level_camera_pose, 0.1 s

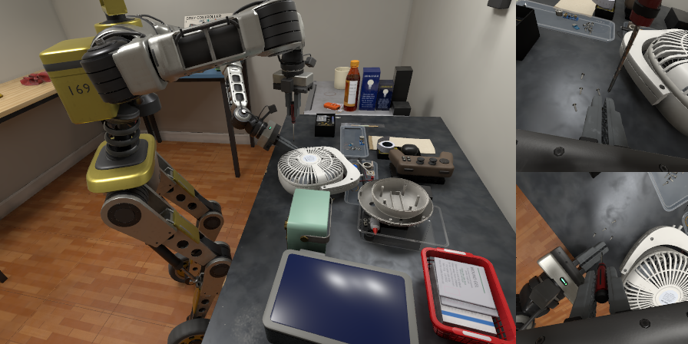R 81 365 847, 0 100 0, 83 0 -55, 14. L 79 505 848, 82 53 -23, -27 0 -96, 4. Base. Camera 1271, -5 57 82, 100 8 0
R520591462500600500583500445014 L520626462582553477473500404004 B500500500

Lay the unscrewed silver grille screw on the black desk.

R521581461500600500579500439000 L520626462579556478473500404000
